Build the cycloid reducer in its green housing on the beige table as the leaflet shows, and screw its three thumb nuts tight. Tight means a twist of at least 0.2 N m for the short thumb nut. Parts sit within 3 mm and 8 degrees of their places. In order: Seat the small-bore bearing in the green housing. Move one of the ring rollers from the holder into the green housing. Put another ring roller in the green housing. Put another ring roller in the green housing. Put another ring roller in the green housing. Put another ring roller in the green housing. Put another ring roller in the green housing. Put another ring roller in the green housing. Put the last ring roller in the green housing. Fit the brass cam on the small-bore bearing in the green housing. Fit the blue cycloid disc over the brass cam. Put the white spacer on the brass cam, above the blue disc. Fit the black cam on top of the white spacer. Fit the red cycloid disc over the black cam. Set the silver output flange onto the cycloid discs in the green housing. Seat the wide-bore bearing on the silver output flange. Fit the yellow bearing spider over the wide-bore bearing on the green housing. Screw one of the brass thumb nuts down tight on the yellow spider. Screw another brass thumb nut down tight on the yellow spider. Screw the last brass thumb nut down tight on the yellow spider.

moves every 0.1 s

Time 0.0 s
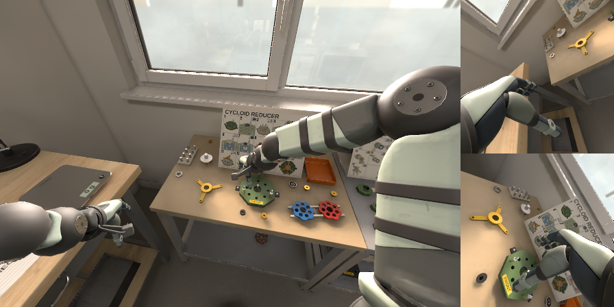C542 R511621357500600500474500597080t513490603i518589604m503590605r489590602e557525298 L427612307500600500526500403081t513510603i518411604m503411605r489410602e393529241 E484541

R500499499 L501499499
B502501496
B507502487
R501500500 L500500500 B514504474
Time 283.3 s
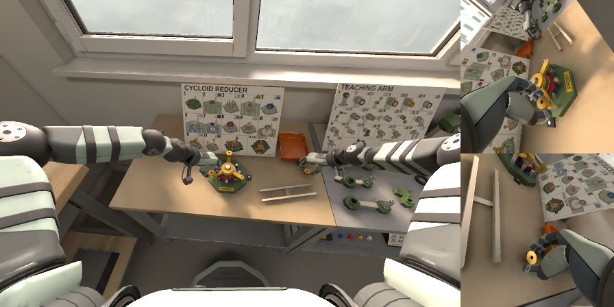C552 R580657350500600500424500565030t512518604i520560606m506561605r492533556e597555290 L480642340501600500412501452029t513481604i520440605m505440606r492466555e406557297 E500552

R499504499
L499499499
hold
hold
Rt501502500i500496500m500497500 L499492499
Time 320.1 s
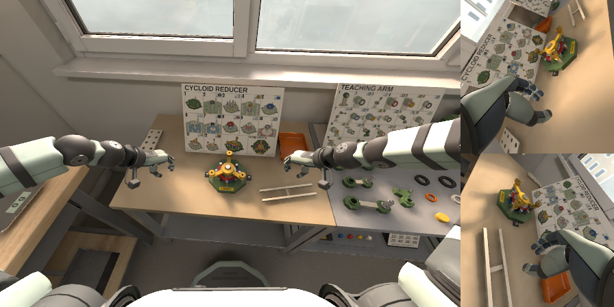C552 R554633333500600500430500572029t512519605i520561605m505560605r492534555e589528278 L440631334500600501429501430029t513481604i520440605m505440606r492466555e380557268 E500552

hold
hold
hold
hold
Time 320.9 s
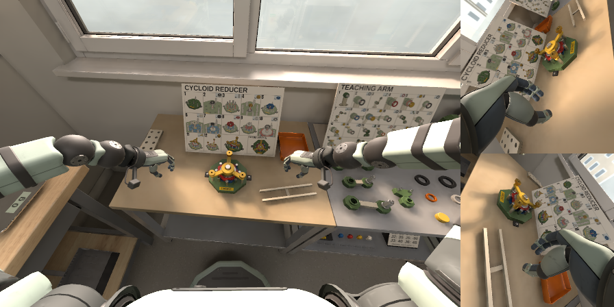C552 R554633333500600500430500572029t512519605i520561605m505560605r492534555e589528278 L440631334500600501429501430029t513481604i520440605m505440606r492466555e380557268 E500552

done
